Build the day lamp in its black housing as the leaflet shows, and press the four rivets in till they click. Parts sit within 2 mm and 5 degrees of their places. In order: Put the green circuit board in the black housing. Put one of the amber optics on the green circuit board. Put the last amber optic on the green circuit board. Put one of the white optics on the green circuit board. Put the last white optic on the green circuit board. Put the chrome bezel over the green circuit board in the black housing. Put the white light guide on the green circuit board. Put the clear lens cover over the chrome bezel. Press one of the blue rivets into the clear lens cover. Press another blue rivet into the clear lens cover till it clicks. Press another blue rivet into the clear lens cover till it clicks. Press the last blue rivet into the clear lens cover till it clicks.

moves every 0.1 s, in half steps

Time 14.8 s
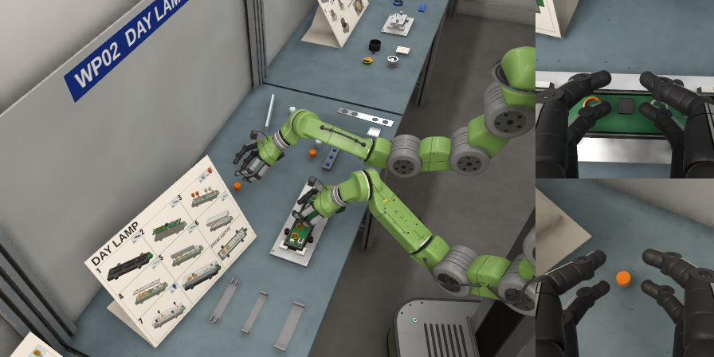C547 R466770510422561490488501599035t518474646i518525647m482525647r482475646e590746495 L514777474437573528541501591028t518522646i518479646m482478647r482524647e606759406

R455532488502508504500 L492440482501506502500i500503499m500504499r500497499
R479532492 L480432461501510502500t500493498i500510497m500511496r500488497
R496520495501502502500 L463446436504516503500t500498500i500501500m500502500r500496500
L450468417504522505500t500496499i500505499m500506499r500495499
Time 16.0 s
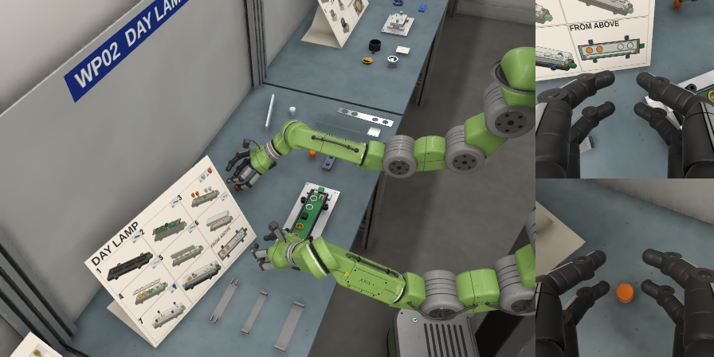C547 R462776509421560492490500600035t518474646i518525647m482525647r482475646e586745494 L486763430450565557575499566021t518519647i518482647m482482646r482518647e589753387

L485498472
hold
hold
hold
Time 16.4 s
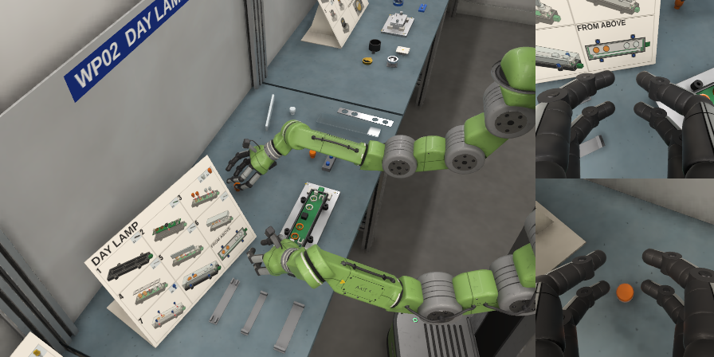C547 R462776509421560492490500600035t518474646i518525647m482525647r482475646e586745494 L485763428451564559576500565021t518519647i518482647m482482646r482518647e587752385

hold
L502498499
L504498498
R504496498
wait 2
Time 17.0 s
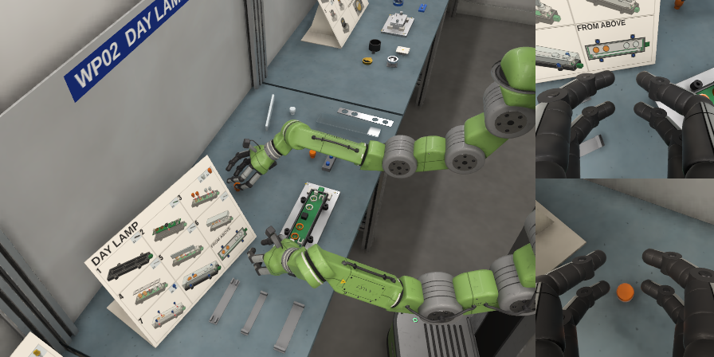C547 R462776509421560492490500600035t518474646i518525647m482525647r482475646e586745494 L485763428451564559576500565021t518519647i518482647m482482646r482518647e587752385

hold
R502512499 L502498499
R501524497
R501530497
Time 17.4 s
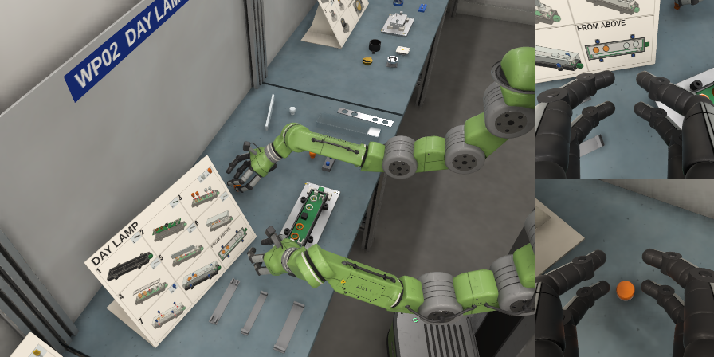C547 R462779509421560492490500600035t518474646i518525647m482525647r482475646e586746494 L485763428451564559576500565021t518519647i518482647m482482646r482518647e587752385

R502522499t500502500i500497500m500497500r500502500
R502514499t500508500i500492500m500492500r500508500
R502506499t500511500i500488500m500488500r500512500
Rt500506500i500495500m500495500r500505500
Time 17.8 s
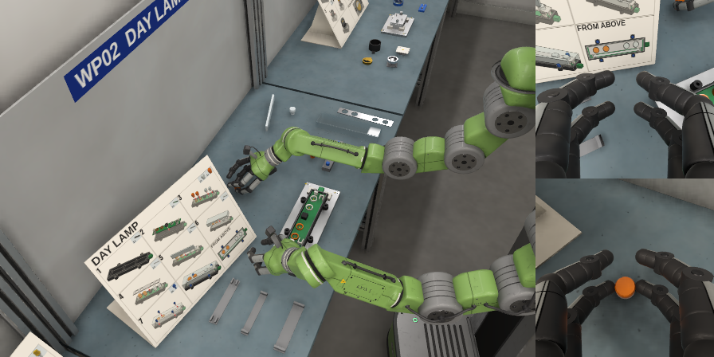C547 R462782509421560492490500600018t518483646i518517647m482518647r482482647e586747494 L485763428451564559576500565021t518519647i518482647m482482646r482518647e587752385

R502498499t500503499i500494498m500494498r500506498
Rt500505497i500491496m500489495r500511495
Rt500508496i500486494m500484493r500516493
hold
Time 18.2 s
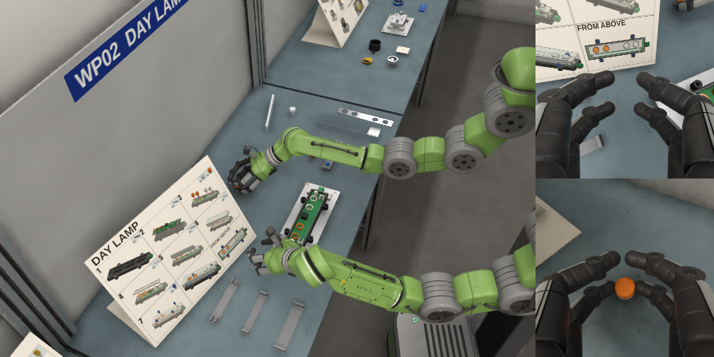C547 R461783509421560492490500600004t518489644i518508643m482517646r482483646e586747494 L485763428451564559576500565021t518519647i518482647m482482646r482518647e587752385

Ri500494498
Rt500501500i500498499
R502494499
R502480499
R504458498
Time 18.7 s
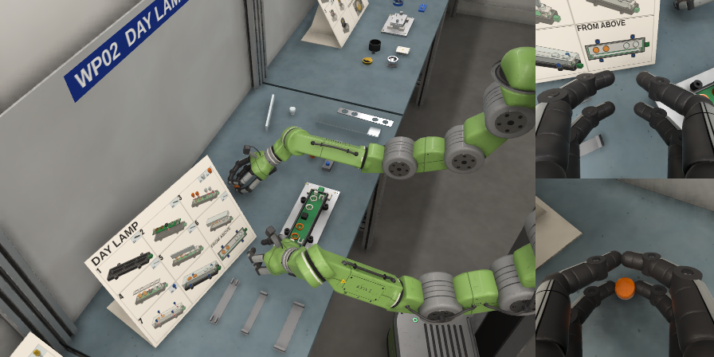C547 R461782509421560492490500600000t518491643i518504641m482517646r482483646e586747494 L485763428451564559576500565021t518519647i518482647m482482646r482518647e587752385

R511432490500496500500
R520418477500490500500
R541428455500480500500
R556450432500472500500
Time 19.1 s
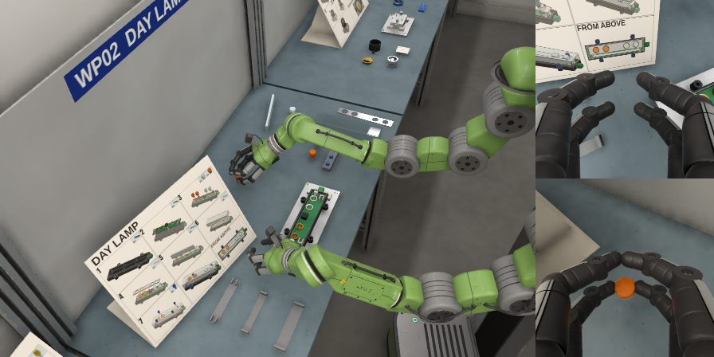C547 R466767504421560487484500599000t518491643i518504641m482517646r482483646e589745493 L485763428451564559576500565021t518519647i518482647m482482646r482518647e587752385

R567476418500466500500
R570490414500464500500
R572498413499462498500
R571500411499460498500
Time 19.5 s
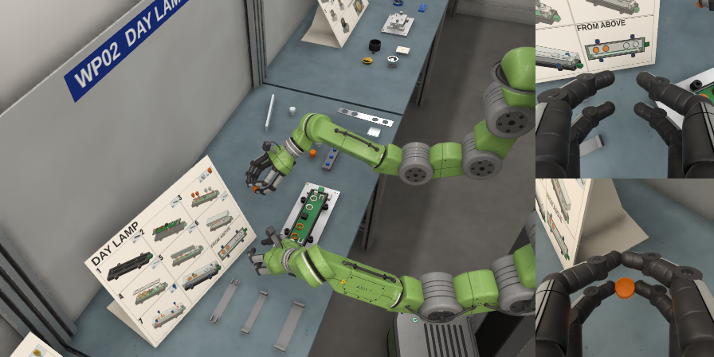C547 R478763489425560472464499593000t518491643i518504641m482517646r482483646e598749490 L485763428451564559576499565021t518519647i518482647m482482646r482518647e587752385

R571500411499460498500
R573500411499462498500
R573502411497462499500
R572508413499462498500
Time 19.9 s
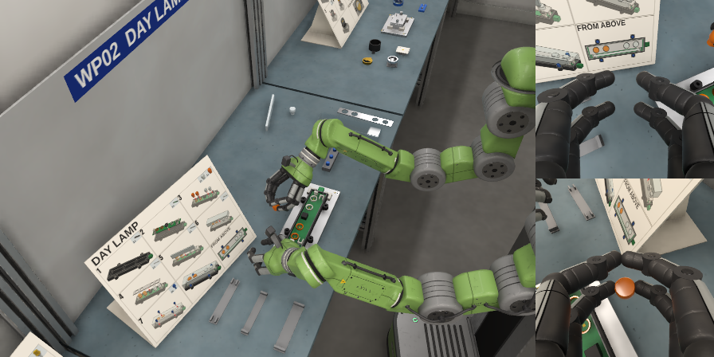C547 R495763468437560451439499579000t518491643i518504641m482517646r482483646e606752486 L485763428451564559576499565021t518519647i518482647m482482646r482518647e587752385

R566520420500464500500
R556536432500468500500
R537546456497480499500
R516544482
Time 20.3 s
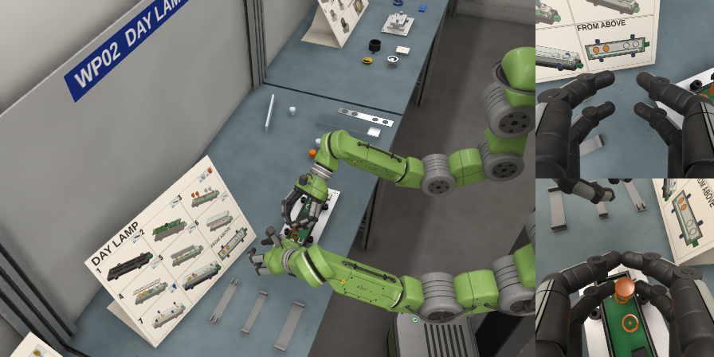C547 R506770454448560440424499565000t518491643i518504641m482517646r482483646e612756483 L485763428451564559576500565021t518519647i518482647m482482646r482518647e587752385

R505528496
R502510499500498500500
hold
hold
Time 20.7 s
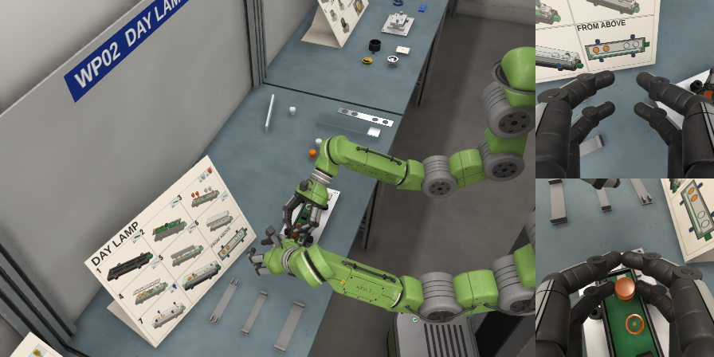C547 R506773454449560439423500564000t518491643i518504641m482517646r482483646e612757483 L485763428451564559576500565021t518519647i518482647m482482646r482518647e587752385

hold
hold
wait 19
R502502499
R502504499501500497500
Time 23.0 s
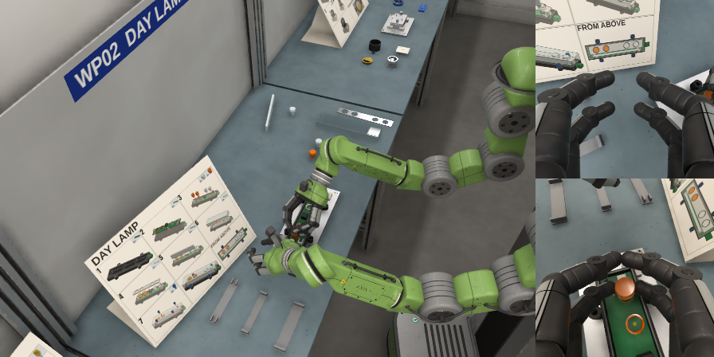C547 R507774454449560439423500564000t518491643i518504641m482517646r482483646e612757483 L485763428451564559576500565021t518519647i518482647m482482646r482518647e587752385

R502504499
R500502500
R502506499
R502506499
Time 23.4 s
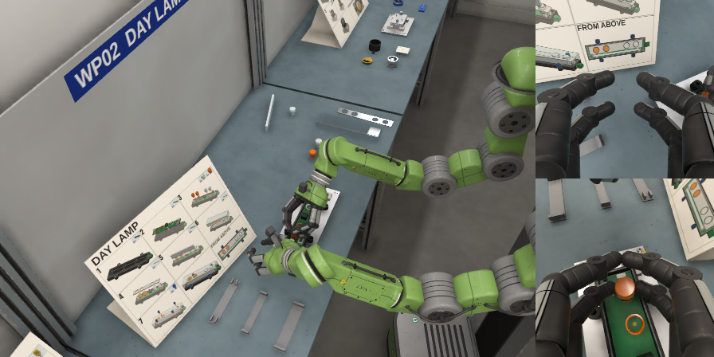C547 R506775454450561439423501564000t518491643i518504641m482517646r482483646e612757483 L485763428451564559576500565021t518519647i518482647m482482646r482518647e587752385

R502506499
R501506497
hold
hold
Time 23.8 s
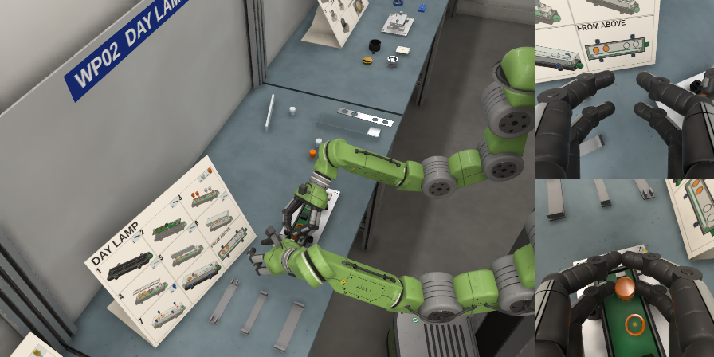C547 R506776454450561439423500564000t518491643i518504641m482517646r482483646e612757483 L485763428451564559576500565021t518519647i518482647m482482646r482518647e587752385

hold
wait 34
Rt500497500i500504501m500491496r500510496
Rt500490502i500513504m500501499r500500499
Rt500486504i500519505m500507501r500493501
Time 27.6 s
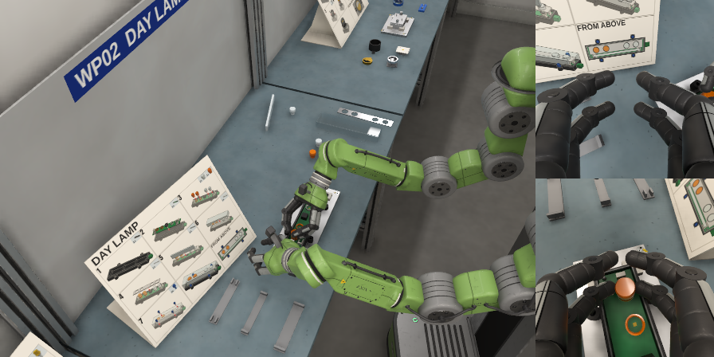C547 R506776454450561439423500564012t518484644i518512644m482518645r482482646e612757483 L485763428451564559576500565021t518519647i518482647m482482646r482518647e587752385

Rt500488503i500516504m500508501r500492501
Rm500507501r500493501
Rm500503500
Rm500501500r500499500
R502496499i500501500
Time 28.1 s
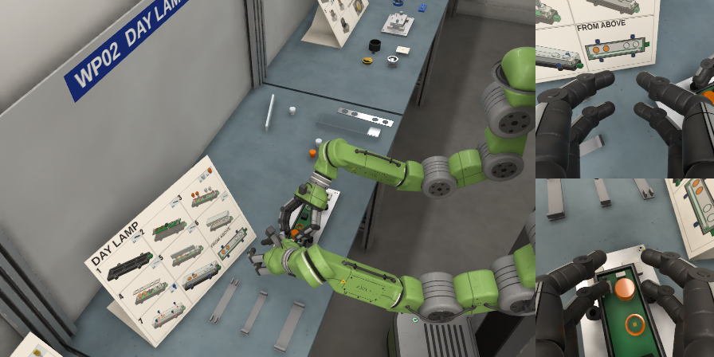C547 R506776454450561439423500564033t518475647i518524647m482525646r482475647e612757483 L485763428451564559576500565021t518519647i518482647m482482646r482518647e587752385

R502478499
R504458505i500501500
R508442527500502500500
R514440553502506499500
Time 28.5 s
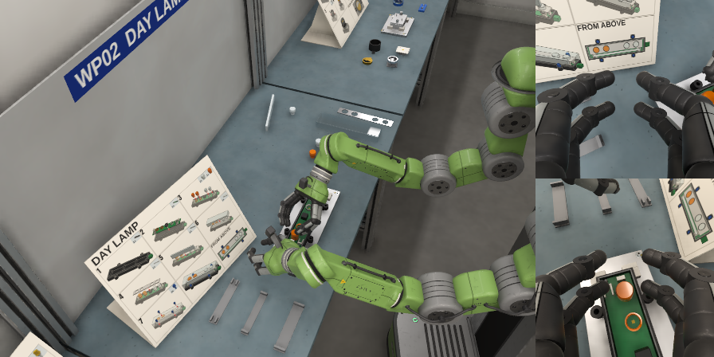C547 R507769456449561439423501564034t518475647i518525647m482525646r482475647e611755484 L485763428451564559576499565021t518519647i518482647m482482646r482518647e587752385

R520456581502508499500
R525482601503508496500
R525500610503508496500
R526504612503508496500
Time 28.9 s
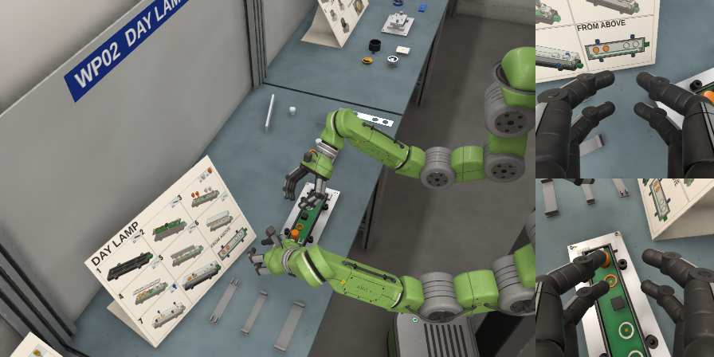C547 R511764475447563443427500569035t518475647i518525647m482525646r482475647e613752489 L485763428451564559576500565021t518519647i518482647m482482646r482518647e587752385

R526506612503510496500
R527506609504510498500
R527506609504508498500
R527506609503508496500
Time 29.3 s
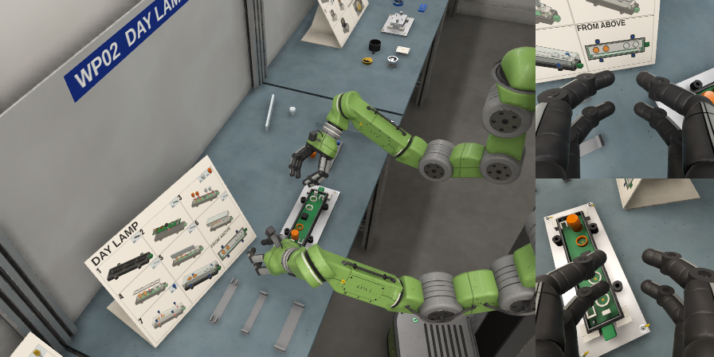C547 R516765498444564448432500573035t518475647i518525647m482525646r482475647e614751495 L485763428451564559576500565021t518519647i518482647m482482646r482518647e587752385

R527506609503510496500
R527506609503510496500
R527506609504510498500
R526508607504510498500
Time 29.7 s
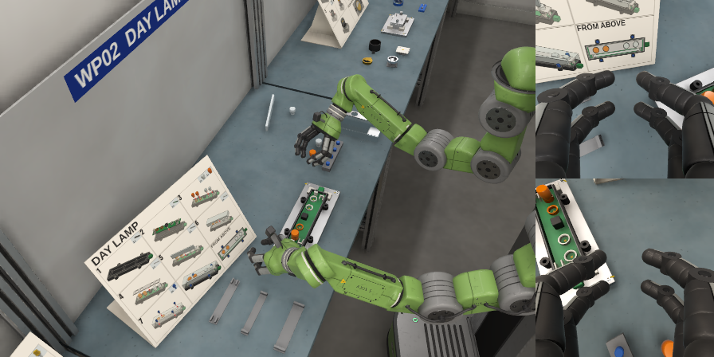C547 R521767522442566452437501578035t518475647i518525647m482525646r482475647e613748504 L485763428451564559576500565021t518519647i518482647m482482646r482518647e587752385

R524516604505510496500
R523524595505510496500
R517534565
R511540532
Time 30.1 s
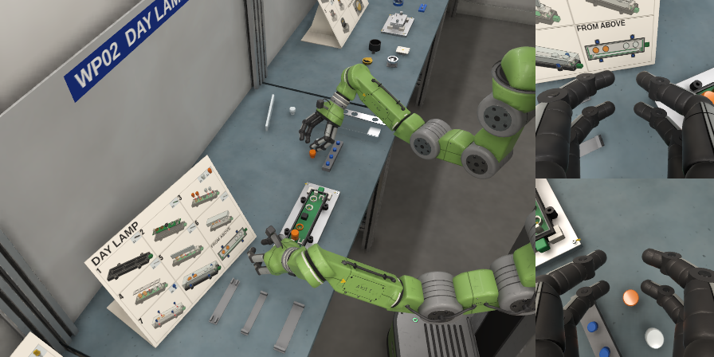C547 R525771540441568457441501581035t518475647i518525647m482525646r482475647e613746512 L485763428451564559576500565021t518519647i518482647m482482646r482518647e587752385

R504528509
hold
hold
hold
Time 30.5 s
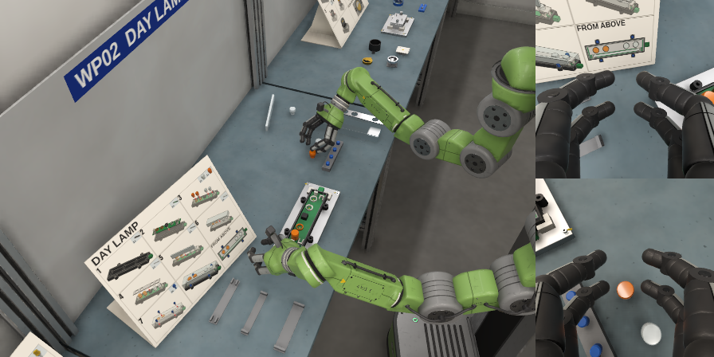C547 R525776543441568457442500581035t518475647i518525647m482525646r482475647e613747512 L485763428451564559576500565021t518519647i518482647m482482646r482518647e587752385

R501512497
R501524497500502500500
R501528497
R501524497t500503500i500497500m500498500r500503500
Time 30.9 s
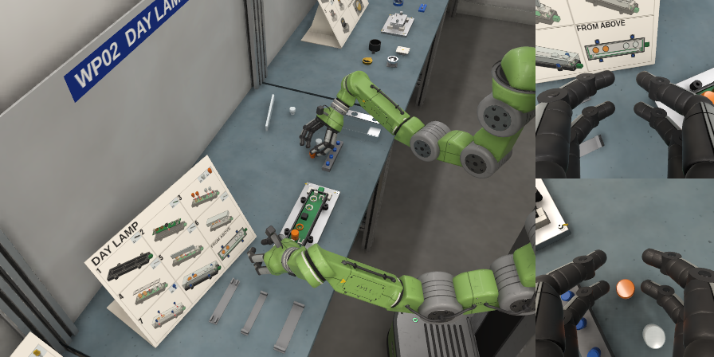C547 R525780542440568458442500582035t518475647i518525647m482525646r482475647e613749512 L485763428451564559576500565021t518519647i518482647m482482646r482518647e587752385

R502516499t500509500i500491500m500492500r500509500
R504508498t500512500i500488500m500489500r500512500
Rt500505500i500493500m500489500r500507500
Rt500505500i500494500m500499500r500502500
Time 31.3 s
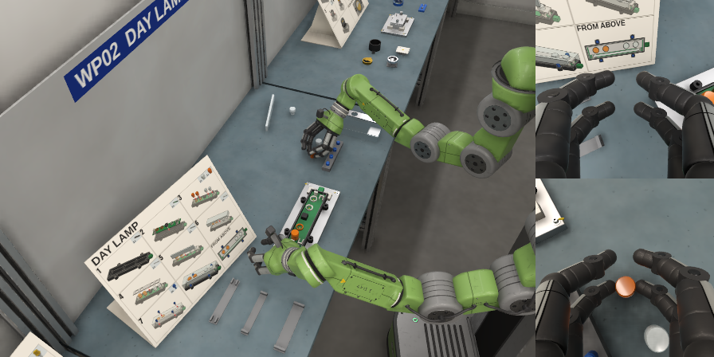C547 R525783542440568458442500582016t518485647i518516647m482518647r482483647e613750512 L485763428451564559576500565021t518519647i518482647m482482646r482518647e587752385

R501498497t500502499i500497498m500496498r500505498
Rt500506497i500492496m500491496r500511495
Rt500509496i500488494m500485494r500517493
Rt500508496i500488495m500483493r500518493
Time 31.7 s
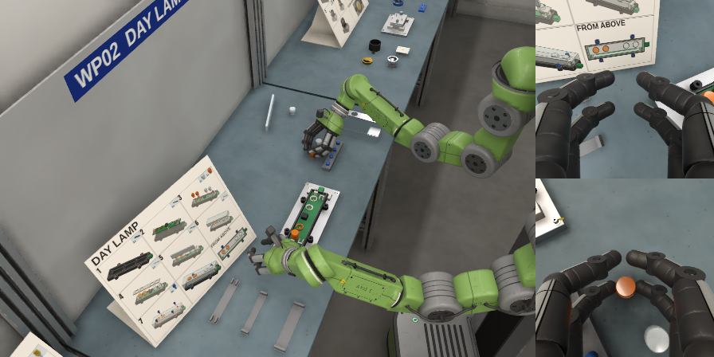C547 R525783542440568458442500582000t518491644i518507643m482518646r482484646e613750511 L485763428451564559576500565021t518519647i518482647m482482646r482518647e587752385

Rt500505498
R502494499i500494498
R502480499i500495498
R503460496
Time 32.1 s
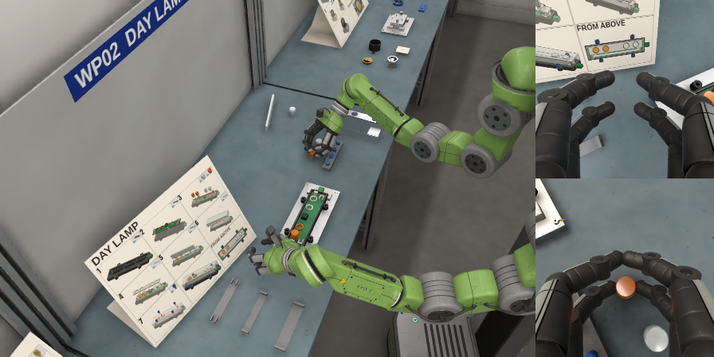C547 R525781543440568458442500582000t518493644i518505643m482517646r482484646e613749512 L485763428451564559576500565021t518519647i518482647m482482646r482518647e587752385

R500434487500498500500
R495418471
R490426441500494500500
R485448412500490500500
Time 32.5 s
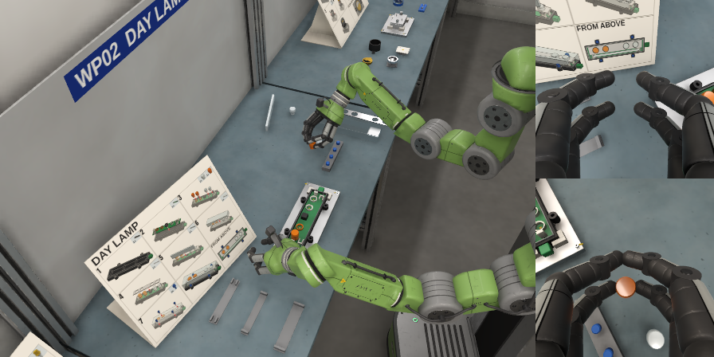C547 R524767536441568457441500581000t518493644i518505643m482517646r482484646e613745510 L485763428451564559576500565021t518519647i518482647m482482646r482518647e587752385

R479472395500490500500
R479488389500490500500
R481498388498488501500
R481500389498488501500
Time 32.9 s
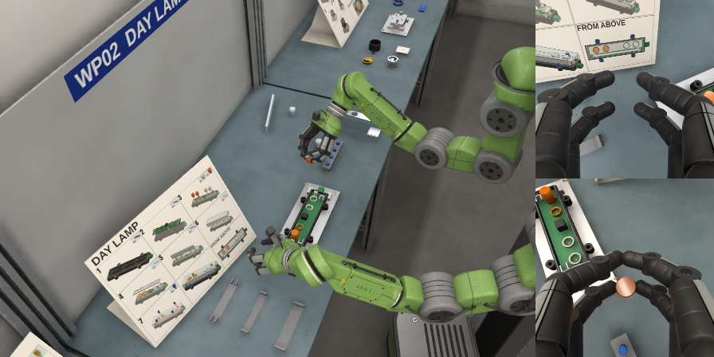C547 R520764514444569453435500576000t518493644i518505643m482517646r482484646e613746500 L485763428451564559576500565021t518519647i518482647m482482646r482518647e587752385

R480498390498488501500
R480498390500490500500
R481498389500490500500
R481498389498488501500
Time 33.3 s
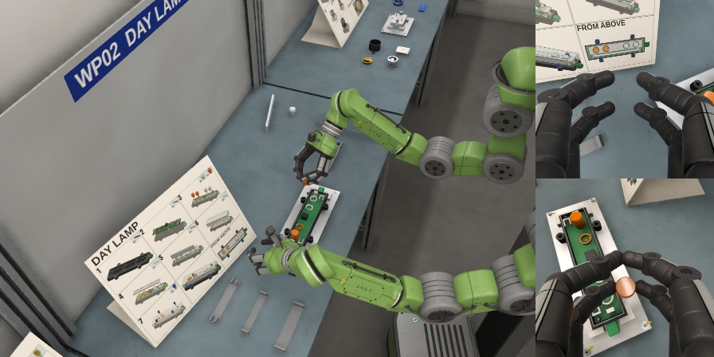C547 R515764491448569449430500571000t518493644i518505643m482517646r482484646e614748492 L485763428451564559576500565021t518519647i518482647m482482646r482518647e587752385

R480500390498488501500
R480504392498490501500
R482518400500490500500
R487534416501492502500
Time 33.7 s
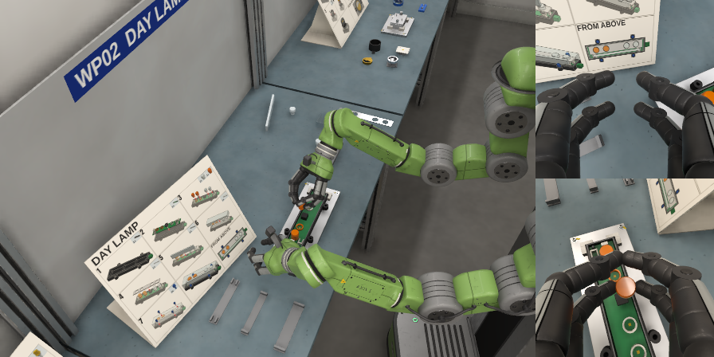C547 R511766469452569445425500566000t518493644i518505643m482517646r482484646e612749486 L485763428451564559576500565021t518519647i518482647m482482646r482518647e587752385

R493544448
R500542480498498501500
R502526499
hold
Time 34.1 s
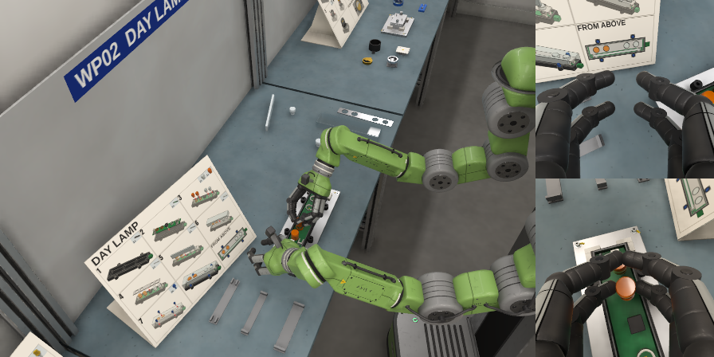C547 R510773462454569444423500564000t518493644i518505643m482517646r482484646e613752484 L485763428451564559576500565021t518519647i518482647m482482646r482518647e587752385

hold
hold
R502500499
R502502499501500502500
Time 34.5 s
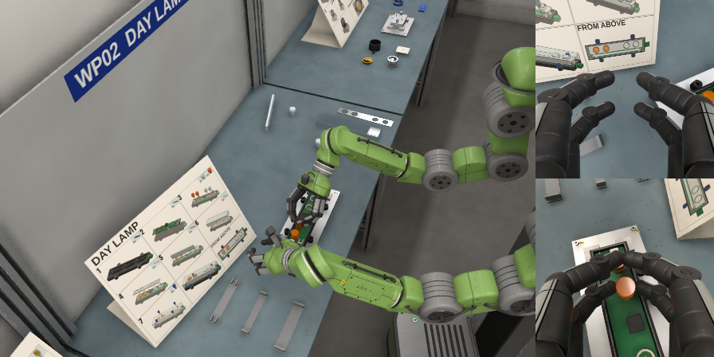C547 R510774462453568444423500564000t518493644i518505643m482517646r482484646e613752485 L485763428451564559576500565021t518519647i518482647m482482646r482518647e587752385

R502504499504500503500
R504504498
R504504500
R503504501
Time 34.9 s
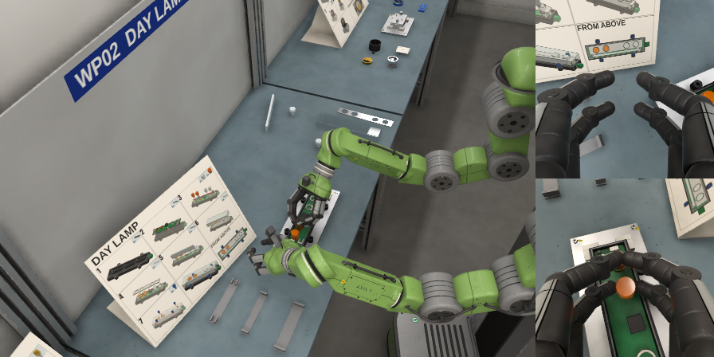C547 R510775462453569445423498564000t518493644i518505643m482517646r482484646e614752484 L485763428451564559576500565021t518519647i518482647m482482646r482518647e587752385

R502506499
R502506499
R502506499
R502506499
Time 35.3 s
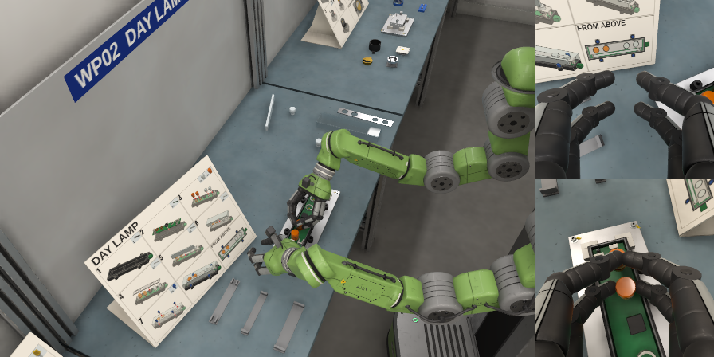C547 R510777462453569445423498564000t518493644i518505643m482517646r482484646e614753484 L485763428451564559576500565021t518519647i518482647m482482646r482518647e587752385

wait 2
Rm500484494
Rt500498500i500501500m500489496r500511496
Rt500489502i500512503m500500499r500500499
Rt500484503i500519504m500507500r500492500
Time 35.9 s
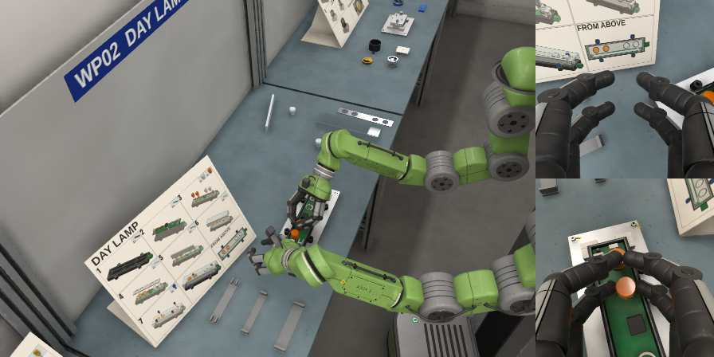C547 R510777462453569445423498564003t518489644i518508643m482518646r482483646e614753484 L485763428451564559576500565021t518519647i518482647m482482646r482518647e587752385

Rt500486502i500517503m500508500r500491500
Rm500507501r500492501
Rm500503500r500496500
Rr500499500
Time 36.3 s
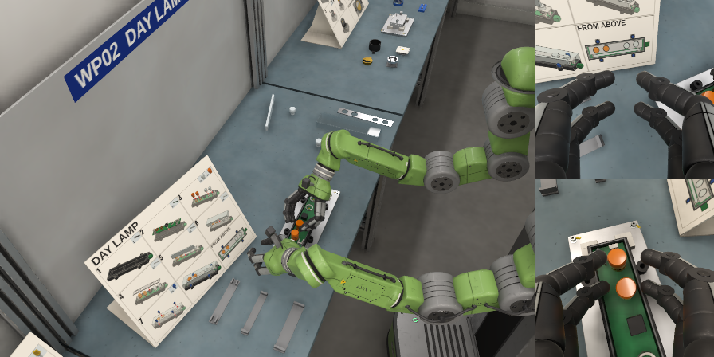C547 R510777462453569445423498564033t518475646i518524646m482526646r482475647e614753484 L485763428451564559576500565021t518519647i518482647m482482646r482518647e587752385

R503494501
R503478501
R502460504i500501500
R506444522500504500500
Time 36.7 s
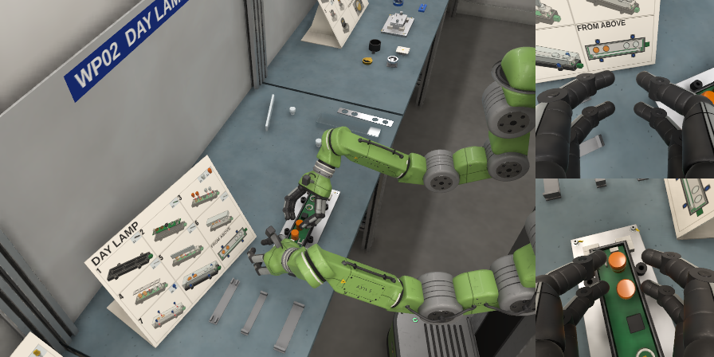C547 R510773462453568445423498564034t518475646i518525646m482525646r482475647e613752484 L485763428451564559576500565021t518519647i518482647m482482646r482518647e587752385

R512438545500508500500
R520456572500512500500
R524480595500514500500
R527498604500516500500
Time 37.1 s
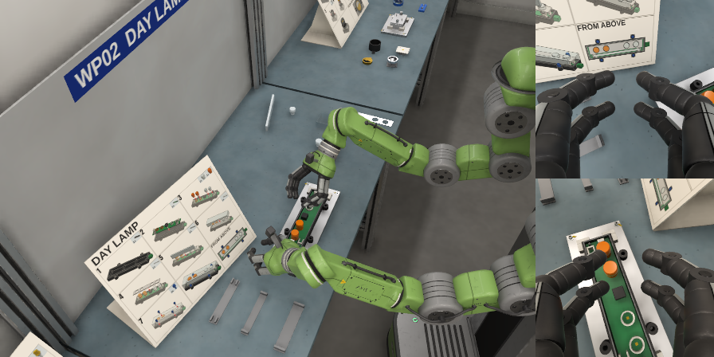C547 R513764476448568449428498570035t518475646i518525646m482525646r482475647e615749488 L485763428451564559576499565021t518519647i518482647m482482646r482518647e587752385

R527504604500516500500
R527506604500516500500
R526506603499518498500
R526506603499518498500
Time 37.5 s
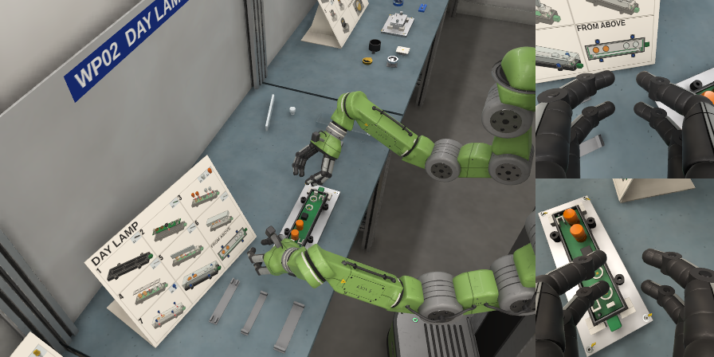C547 R518765498442568455437499578035t518475646i518525646m482525646r482475647e618749492 L485763428451564559576500565021t518519647i518482647m482482646r482518647e587752385

R526504603500518500500
R527504604500516500500
R527506604502516499500e499500531
R527504604502518499500e496502535 Le496500500
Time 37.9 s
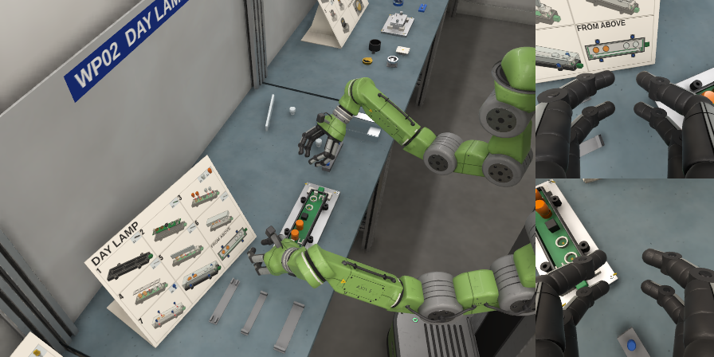C547 R523766521438568461447500585035t518475646i518525646m482525646r482475647e619748498 L485763428451564559576500565021t518519647i518482647m482482646r482518647e587752385

R526504603500518500500
R526504603500518500500
R525508601502518499500
R525516596502516499500
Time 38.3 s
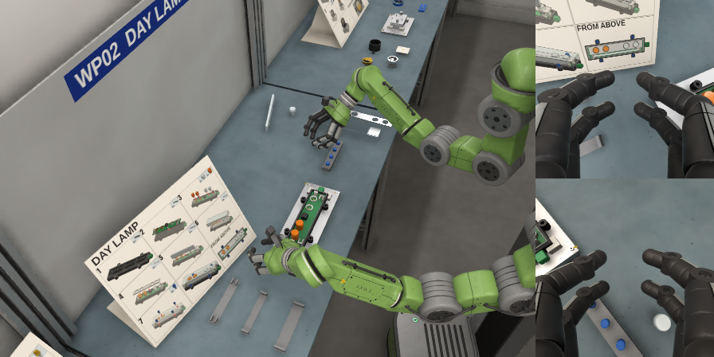C547 R528768543433568469458500591035t518475646i518526646m482526646r482475647e618747506 L485763428451564559576500565021t518519647i518482647m482482646r482518647e587752385

R524526588500516500500
R517536560500512500500
R509538529
R503524507
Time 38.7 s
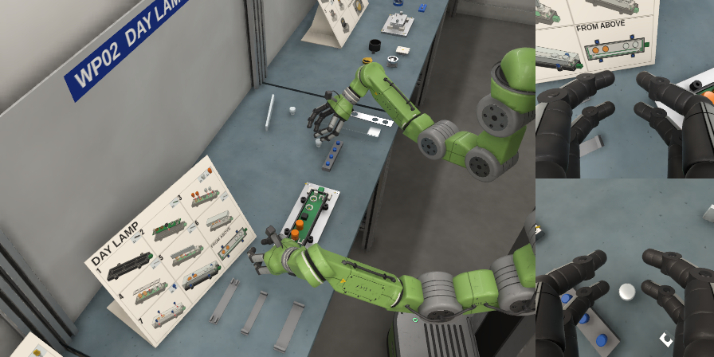C547 R531774556432568473465501593035t518475646i518526646m482526646r482475647e619748511 L485763428451564559576500565021t518519647i518482647m482482646r482518647e587752385

hold
hold
hold
R501512497e500496496 Le503490501
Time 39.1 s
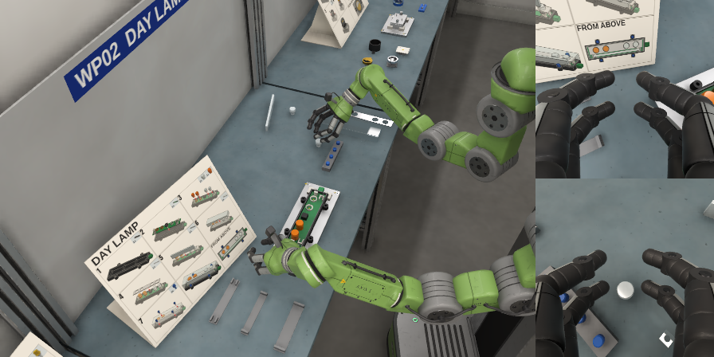C547 R531776557431568474465500594035t518475646i518526646m482526646r482475647e619748511 L485763428451564559576500565021t518519647i518482647m482482646r482518647e587752385

R501526497
R501530497
R502526499t500502500i500497500m500498500r500503500
R502514499t500508500i500492500m500493500r500508500
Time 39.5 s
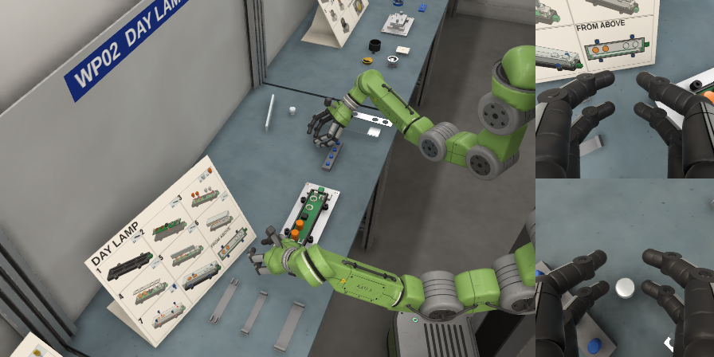C547 R531782557431568474465500594034t518475646i518525646m482525646r482475647e619749511 L485763428451564559576500565021t518519647i518482647m482482646r482518647e588751385

R501506497t500511500i500488500m500489500r500512500
Rt500510500i500489500m500489500r500510500
Rt500502499i500496498m500497499r500505498
R504498498t500503498i500494497m500492497r500509496
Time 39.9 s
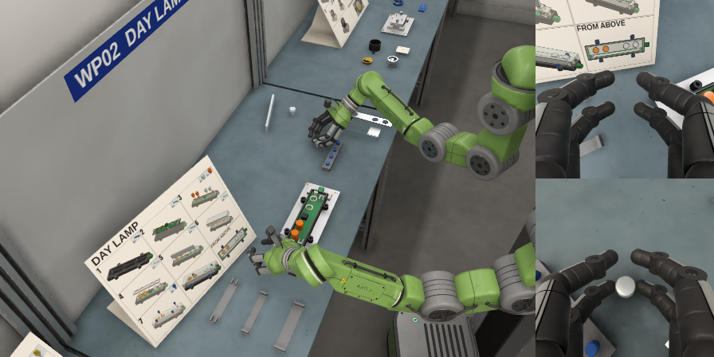C547 R531783557431568474465500594011t518486646i518513646m482518647r482483647e619749511 L485763428451564559576500565021t518519647i518482647m482482646r482518647e588751385

Rt500506497i500490495m500486494r500514494
Rt500508497i500489496m500484494r500515494
Rt500505498r500515494
hold
R501496497i500497499
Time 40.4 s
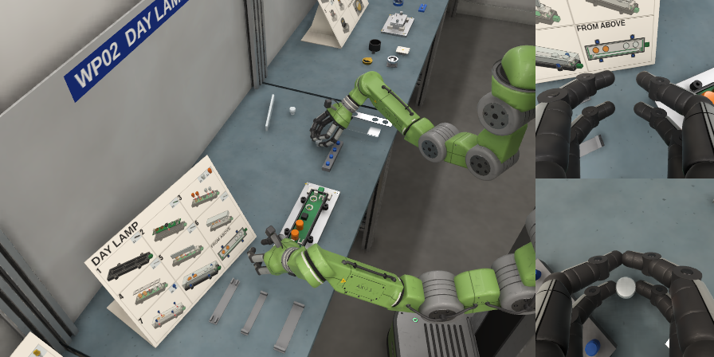C547 R531783557431568474465500594000t518492643i518505642m482518646r482484646e619749511 L485763428451564559576500565021t518519647i518482647m482482646r482518647e588751385

R501482497
R501462497
R499436489
R498420477502496499500
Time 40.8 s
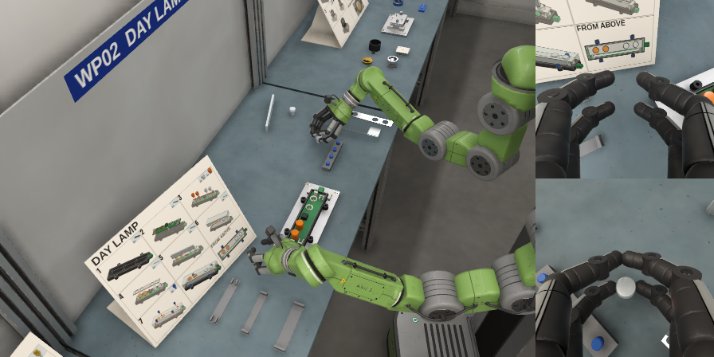C547 R531776556431568474465500594000t518492643i518505642m482518646r482484646e619747511 L485763428451564559576500565021t518519647i518482647m482482646r482518647e588751385

R492426446500490500500
R488446417500484500500
R485470401500480500500
R482486396500478500500
